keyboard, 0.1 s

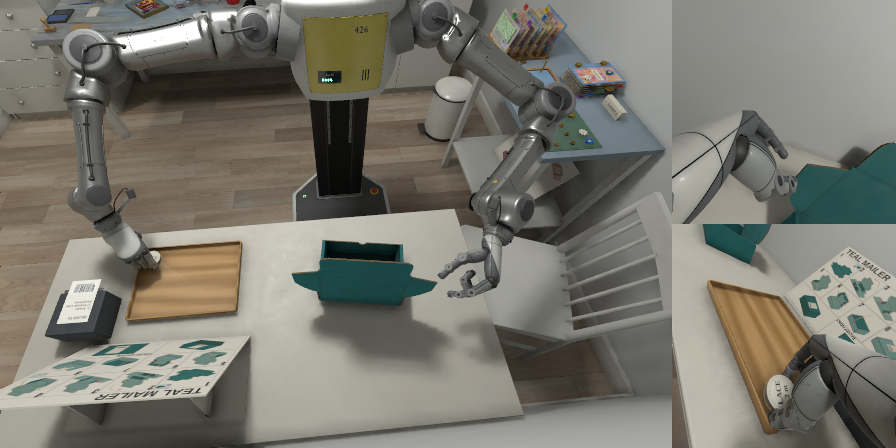R -561 852 393, 1 100 -1, 63 -1 -77, 29, tips 13 17 134, 17 77 135, 7 47 74, -11 44 66. L 252 693 255, -87 44 -25, -28 -1 96, 16, tips 15 -28 135, 17 -74 136, 7 -47 80, -11 -44 71. Base. Camera 873, -1 86 52, 100 1 0

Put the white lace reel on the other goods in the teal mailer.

R> x15 middle 0 0 -2 ring 0 1 -1 L> x1
